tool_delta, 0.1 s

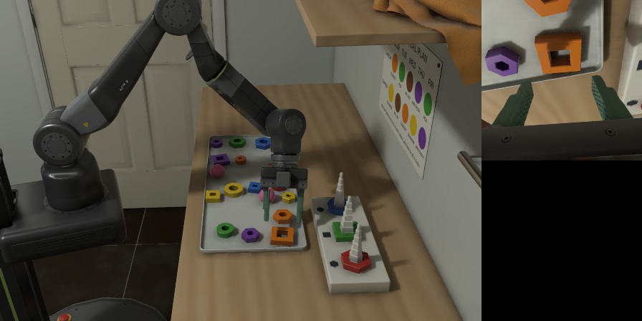R 81 750 1022, -6 90 -44, 99 0 -13, 67. Base. Camera 1619, -1 50 87, 100 3 0

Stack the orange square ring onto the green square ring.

R503500505500500500500
